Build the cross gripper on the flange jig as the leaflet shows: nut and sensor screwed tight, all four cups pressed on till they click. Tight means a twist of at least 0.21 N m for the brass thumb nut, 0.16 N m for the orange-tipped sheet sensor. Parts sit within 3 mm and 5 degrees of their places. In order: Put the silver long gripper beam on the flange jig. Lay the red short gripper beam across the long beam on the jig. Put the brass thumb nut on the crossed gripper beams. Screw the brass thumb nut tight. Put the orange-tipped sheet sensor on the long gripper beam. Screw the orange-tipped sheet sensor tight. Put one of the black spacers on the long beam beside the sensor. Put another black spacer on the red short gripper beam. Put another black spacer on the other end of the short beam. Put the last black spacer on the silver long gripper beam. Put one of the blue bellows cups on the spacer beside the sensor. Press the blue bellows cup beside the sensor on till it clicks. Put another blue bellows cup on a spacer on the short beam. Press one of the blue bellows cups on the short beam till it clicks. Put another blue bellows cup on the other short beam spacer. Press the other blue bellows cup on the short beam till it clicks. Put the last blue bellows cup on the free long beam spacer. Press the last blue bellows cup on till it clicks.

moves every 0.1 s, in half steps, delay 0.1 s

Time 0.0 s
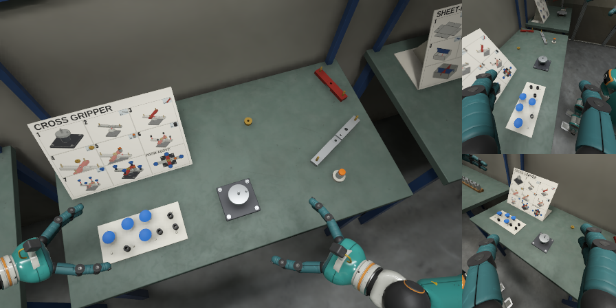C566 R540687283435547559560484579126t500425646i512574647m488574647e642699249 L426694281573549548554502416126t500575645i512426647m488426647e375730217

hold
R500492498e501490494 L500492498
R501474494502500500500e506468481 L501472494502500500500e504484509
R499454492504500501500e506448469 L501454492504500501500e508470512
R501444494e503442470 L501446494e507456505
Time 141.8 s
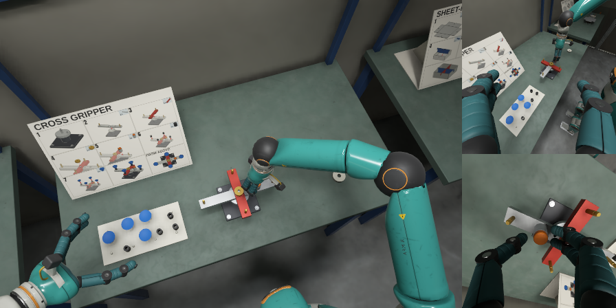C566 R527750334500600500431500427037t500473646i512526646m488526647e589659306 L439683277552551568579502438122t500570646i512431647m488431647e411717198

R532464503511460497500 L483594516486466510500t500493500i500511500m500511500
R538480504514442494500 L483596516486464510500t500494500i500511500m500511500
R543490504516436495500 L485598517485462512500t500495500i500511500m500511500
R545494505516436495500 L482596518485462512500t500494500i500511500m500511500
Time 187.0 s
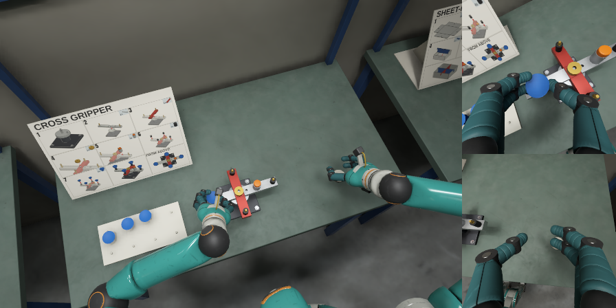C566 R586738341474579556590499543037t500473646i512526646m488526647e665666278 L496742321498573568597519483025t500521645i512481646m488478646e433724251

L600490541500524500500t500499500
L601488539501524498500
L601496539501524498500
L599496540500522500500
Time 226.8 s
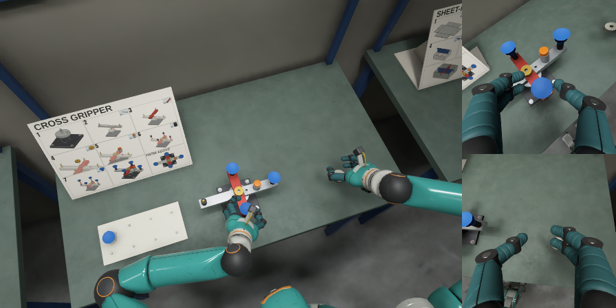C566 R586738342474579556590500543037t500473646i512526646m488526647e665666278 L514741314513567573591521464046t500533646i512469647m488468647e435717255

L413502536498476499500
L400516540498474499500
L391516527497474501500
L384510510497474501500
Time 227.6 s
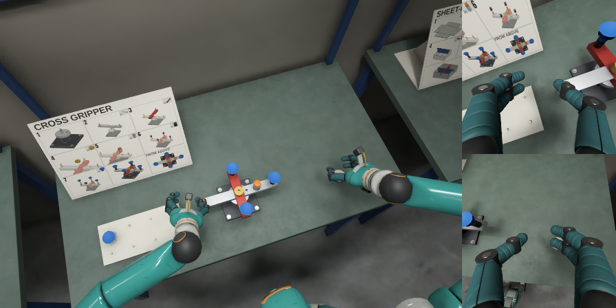C566 R586738342474579555590500543037t500473646i512526646m488526647e665666278 L466747318486570570598519500046t500533646i512469647m488468647e417714230

L389534462497472501500
L395526459499474502500
L400524454499474502500e480470431
L404522450497474501500
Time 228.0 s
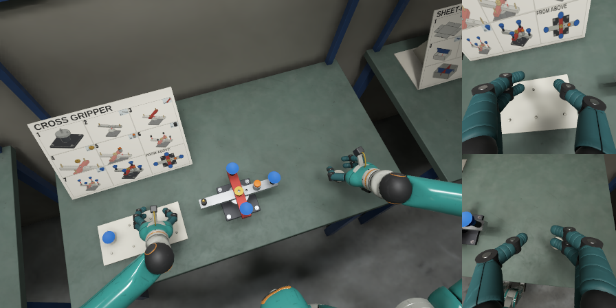C566 R586738342474579555590500543037t500473646i512526646m488526647e665666278 L445753310474571566597519518046t500533646i512469647m488468647e412711217

L410522448498474499500
L413522450498472499500
L410522464498474499500
L409520480498476499500
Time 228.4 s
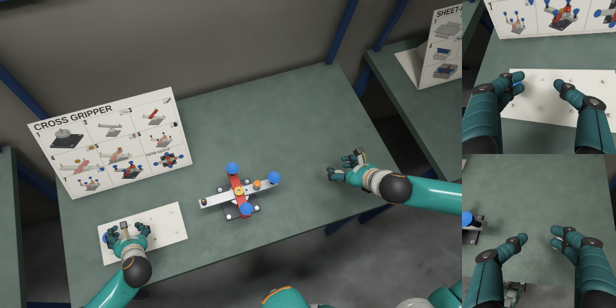C566 R586738341474579555590500543037t500473646i512526646m488526647e665666278 L425758300462572558591519537046t500533646i512469647m488468647e409704203

L424516490497480501500
L447510493497486501500
L474504498
L491500500500498500500
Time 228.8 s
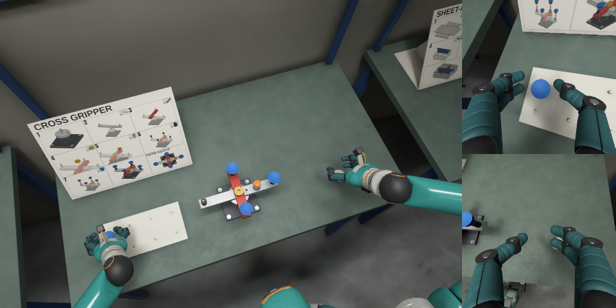C566 R586738342474579555590500543037t500473646i512526646m488526647e665666278 L410761297455573552586519547046t500533646i512469647m488468647e409702199

L498500499
hold
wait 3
L503510499
L506520501
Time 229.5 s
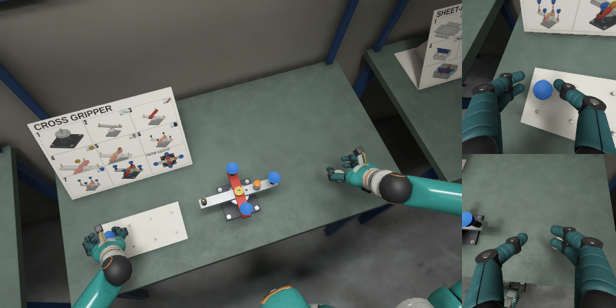C566 R586738342474579555590500543037t500473646i512526646m488526647e665666278 L409761297455573551586519548046t500533646i512469647m488468647e409702199

L504526500
L503526499
L500528500
L500526500
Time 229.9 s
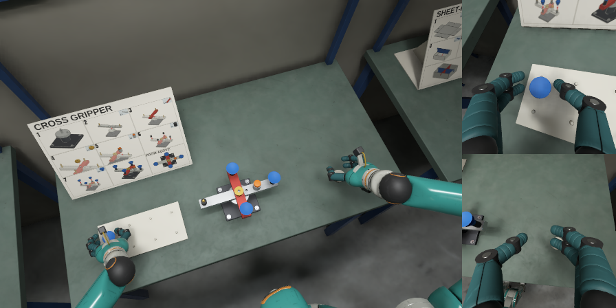C566 R586738342474579555590500543037t500473646i512526646m488526647e665666278 L410767297455573551586519548046t500533646i512469647m488468647e409706200

L500516500
hold
L500500500
hold
Lt500495500i500504500m500505500
Lt500494500i500505500m500511500
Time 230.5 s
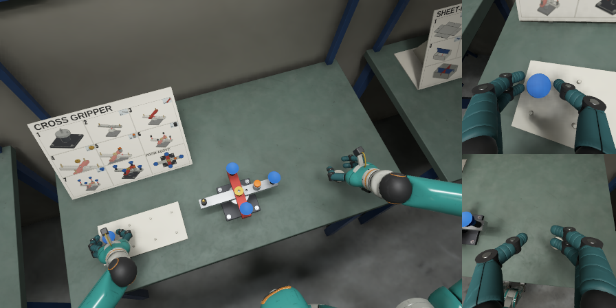C566 R586738342474579555590500543037t500473646i512526646m488526647e665666278 L410770297455573551586519548046t500533646i512469647m488468647e410708200

L500502500t500494500i500505500m500505500
Lt500494500i500505500m500506500
L500504500t500495500i500505500m500503500
Lt500498500i500501500m500502500
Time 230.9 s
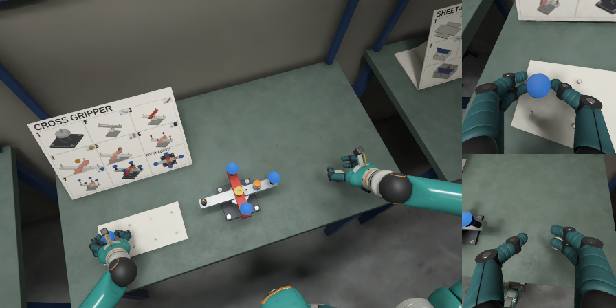C566 R586738342474579555590500543037t500473646i512526646m488526647e665666278 L410770297455573551586519548032t500525646i512475647m488476647e410708200

Lt500495498i500503499m500505499
Lt500498500i500502500m500501500
Lt500498500i500501500
L500496500t500496499i500502500m500504499
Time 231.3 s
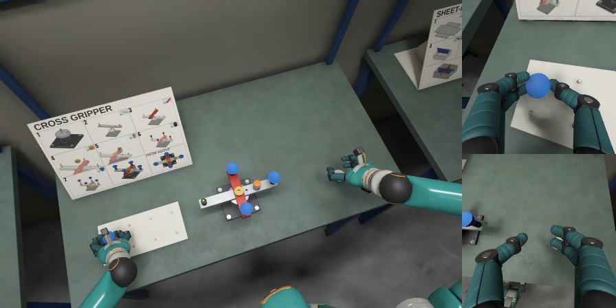C566 R586738342474579555590500543037t500473646i512526646m488526647e665666278 L410770297455573551586519548027t500523645i512478646m488478647e410708200

L502478501t500493498i500504499m500507498
L509460505t500495498i500503499m500505498
L536458512500508500500t500496499
L566466521500518500500t500498499i500500501m500504499e501492521
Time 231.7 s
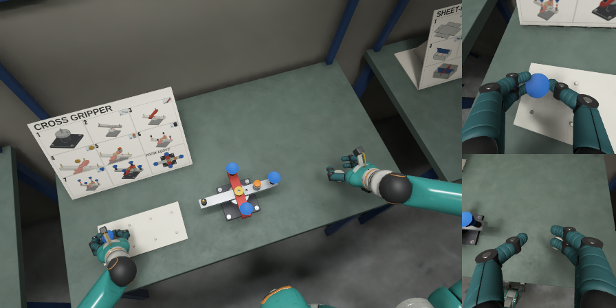C566 R586738341474579556590500543037t500473646i512526646m488526647e665666278 L412764298455573552586519547024t500521645i512480646m488479647e409705201

L584472526500522500500t500498500i500500501
L589474528500522500500t500499500m500503500
L591476529498524499500i500499500
L590476531500524500500t500499500m500502500
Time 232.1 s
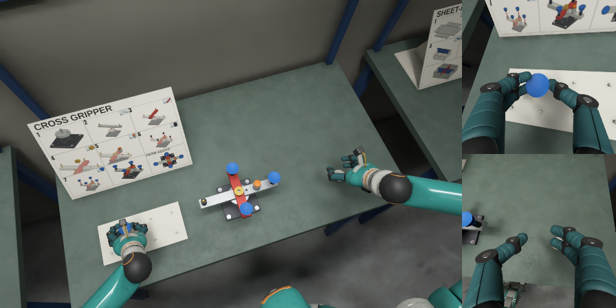C566 R586738342474579555590500543037t500473646i512526646m488526647e665666278 L428759303463573558592520534025t500521645i512480647m488479647e410707206

L590476536500524500500
L588474539500524500500i500499500
L589474537501524498500t500499500i500499500
L592476535501524498500
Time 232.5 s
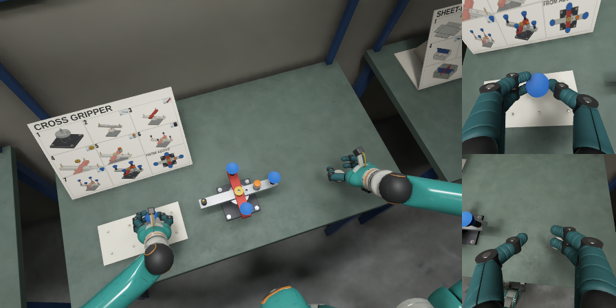C566 R586738342474579555590499543037t500473646i512526646m488526647e665666278 L448753310474573563597520517025t500522646i512479646m488479647e413711218

L593474528500524500500
L594470524500524500500
L591470520500522500500
L581474518500520500500t500499499
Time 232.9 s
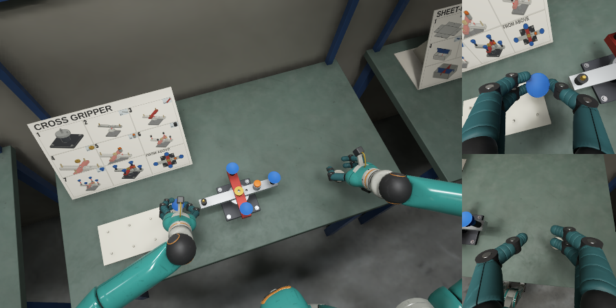C566 R586738342474579555590499543037t500473646i512526646m488526647e665666278 L469747317486573567598520499026t500522646i512479646m488479647e418714233

L562482514498516499500
L543494513499512497500m500501499
L523500508
hold
